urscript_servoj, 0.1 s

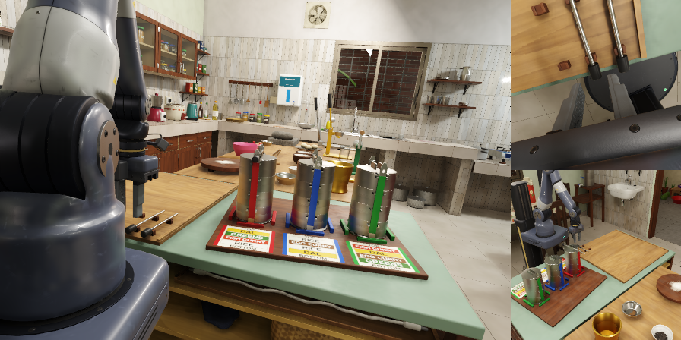R joints -10 26 122 0 32 23, 344 51 70, 0 0 -100, -23 -97 0, 31. Torso joints 497. Base. Camera -252 -233 316, 98 3 -22, 5 -99 9
servoj([-0.1755, 0.4508, 2.1212, -0.0001, 0.5660, 0.4031])
rq_move(182)
set_torso([0.497])
set_base([0.000, 0.000, 0.0000])

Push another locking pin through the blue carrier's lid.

servoj([-0.1741, 0.4942, 2.1265, 0.0009, 0.5175, 0.4008])
set_base([0.000, 0.000, 0.0001])
